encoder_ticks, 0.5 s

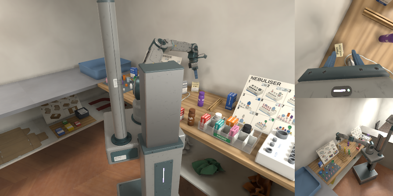R joints 21 70 -60 59 45 68 50, 512 -523 947, -11 -22 -97, -89 45 0, 51. Torso joints 554. Base. Camera -677 177 1450, 86 -21 -46, -25 -97 -2
2284,2840,1365,2714,2564,2820,2615,51,554,0,0,2048

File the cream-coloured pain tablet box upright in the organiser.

2274,2830,1380,2764,2592,2749,2589,64,554,0,0,2048
